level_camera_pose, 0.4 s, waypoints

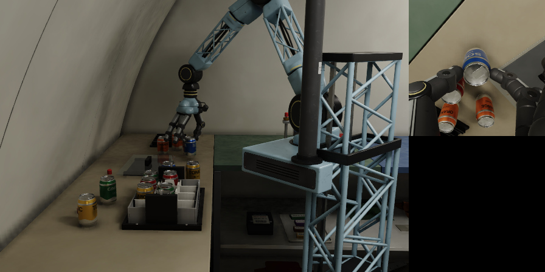R -63 403 1811, -1 100 -2, -73 -2 -69, 42, tips 0 -35 176, 30 108 169, 0 31 178, -30 109 169. Base. Camera 1362, 0 22 98, 100 0 0
R484601703499600498427498431042t500500500i500500500m500500500r500500500 B500500500

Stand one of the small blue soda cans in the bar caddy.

R483581697498600498427498431027t500511497i500488507m500484495r500489506
